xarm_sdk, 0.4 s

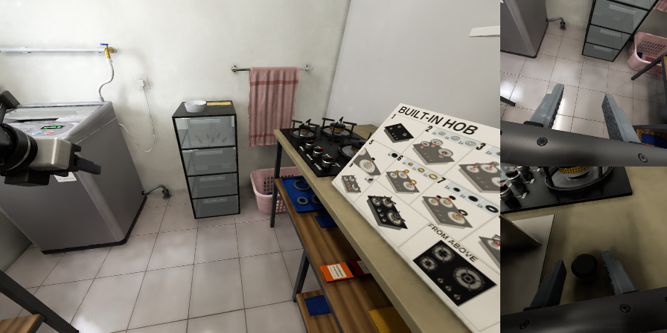R 462 -639 36, 82 16 -55, 19 -98 0, 50. L 507 303 175, 71 1 -71, 0 -100 -1, 53. Base. Camera 129 -13 388, 84 -12 -53, -14 -99 0
right.set_servo_cartesian([461.9, -638.5, 36.1, -179.6, -56.9, 10.5])
right.set_gripper_position(384)
left.set_servo_cartesian([507.2, 302.8, 174.9, -179.5, -44.9, -0.2])
left.set_gripper_position(409)
base.move(0.0, 0.0, 0.0)

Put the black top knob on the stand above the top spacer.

right.set_servo_cartesian([463.0, -638.6, 37.1, -179.8, -56.9, 10.6])
left.set_servo_cartesian([507.1, 302.9, 174.8, -179.5, -44.9, -0.2])
base.move(0.1, 0.0, 0.0)
